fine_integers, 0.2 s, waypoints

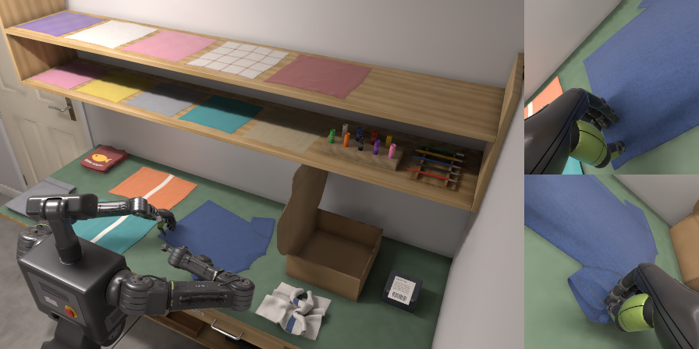R 414 -167 16, 0 0 -100, 98 -21 0, 0, tips 14 52 119, 18 58 126, 3 57 124, -12 52 122, -28 54 109. L 559 106 27, 0 -2 -100, -98 21 0, 27, tips 15 -27 125, 22 -70 126, 3 -70 126, -13 -71 122, -28 -74 110. Base. Camera -563 -939 1384, 73 37 -58, 46 -89 0
41389,-16657,1583,24417,19747,-64,0,1398,5169,11871,1768,5800,12555,342,5663,12429,-1236,5224,12182,-2800,5429,10945,55902,10559,2672,19633,-24367,208,2738,1524,-2726,12465,2237,-6968,12637,301,-6961,12620,-1273,-7074,12208,-2834,-7444,10995,0,0,0

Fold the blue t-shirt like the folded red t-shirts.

41332,-16796,1350,24445,19721,-141,0,1903,7084,10759,1983,3701,11647,459,4882,12096,-1238,5245,12184,-2792,5424,10946,55807,10563,2789,19640,-24364,187,3760,1456,-2046,12429,2120,-7305,12528,303,-7307,12588,-1261,-7321,12145,-2717,-7618,10960,8,-11,-1
